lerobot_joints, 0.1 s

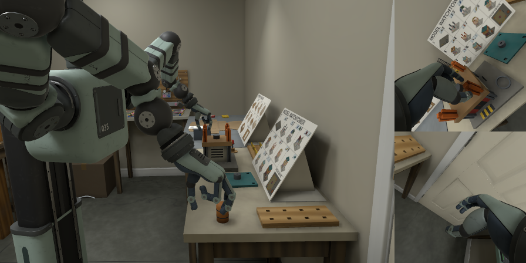R joints 136 41 47 140 59 22 0, 422 -185 1003, -1 1 -100, 100 0 -1, 44, tips 13 11 105, 20 68 106, 5 68 105, -8 34 56. L joints 152 46 -86 97 -65 -9 -49, 255 616 985, 5 -1 -100, -99 -14 -4, 18, tips 13 -19 104, 13 -60 105, 5 -37 61, -8 -34 55. Torso joints 764. Base. Camera 524 -703 1267, -22 95 -22, 98 22 -4
{"right_j1.pos": 136.0, "right_j2.pos": 41.0, "right_j3.pos": 47.2, "right_j4.pos": 139.6, "right_j5.pos": 58.8, "right_j6.pos": 21.7, "right_j7.pos": 0.1, "right_grip.pos": 55, "right_thumb_x.pos": 13.1, "right_thumb_y.pos": 10.7, "right_thumb_z.pos": 104.8, "right_index_x.pos": 20.5, "right_index_y.pos": 67.8, "right_index_z.pos": 105.5, "right_middle_x.pos": 5.1, "right_middle_y.pos": 67.7, "right_middle_z.pos": 105.2, "right_ring_x.pos": -8.2, "right_ring_y.pos": 33.8, "right_ring_z.pos": 55.6, "left_j1.pos": 152.4, "left_j2.pos": 46.2, "left_j3.pos": -85.8, "left_j4.pos": 97.2, "left_j5.pos": -64.6, "left_j6.pos": -9.4, "left_j7.pos": -49.2, "left_grip.pos": 22, "left_thumb_x.pos": 12.6, "left_thumb_y.pos": -18.5, "left_thumb_z.pos": 104.4, "left_index_x.pos": 13.2, "left_index_y.pos": -60.5, "left_index_z.pos": 105.4, "left_middle_x.pos": 5.2, "left_middle_y.pos": -37.1, "left_middle_z.pos": 61.0, "left_ring_x.pos": -8.3, "left_ring_y.pos": -33.8, "left_ring_z.pos": 54.9, "t1.pos": 764.2, "forward.pos": 0.0, "left.pos": 0.0, "turn_left.pos": 0.0}

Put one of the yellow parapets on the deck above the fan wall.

{"right_j1.pos": 136.0, "right_j2.pos": 41.1, "right_j3.pos": 47.2, "right_j4.pos": 139.6, "right_j5.pos": 58.8, "right_j6.pos": 21.7, "right_j7.pos": 0.0, "right_grip.pos": 56, "right_thumb_x.pos": 13.2, "right_thumb_y.pos": 10.9, "right_thumb_z.pos": 104.8, "right_index_x.pos": 20.4, "right_index_y.pos": 68.2, "right_index_z.pos": 105.5, "right_middle_x.pos": 5.1, "right_middle_y.pos": 67.5, "right_middle_z.pos": 105.2, "right_ring_x.pos": -8.2, "right_ring_y.pos": 34.0, "right_ring_z.pos": 55.1, "left_j1.pos": 154.0, "left_j2.pos": 40.4, "left_j3.pos": -87.8, "left_j4.pos": 98.5, "left_j5.pos": -66.4, "left_j6.pos": -12.5, "left_j7.pos": -45.8, "left_grip.pos": 22, "left_thumb_x.pos": 12.8, "left_thumb_y.pos": -18.4, "left_thumb_z.pos": 104.5, "left_index_x.pos": 12.2, "left_index_y.pos": -60.4, "left_index_z.pos": 105.4, "left_middle_x.pos": 5.2, "left_middle_y.pos": -37.1, "left_middle_z.pos": 61.9, "left_ring_x.pos": -8.3, "left_ring_y.pos": -33.9, "left_ring_z.pos": 55.6, "t1.pos": 764.2, "forward.pos": 0.0, "left.pos": 0.1, "turn_left.pos": 0.0}
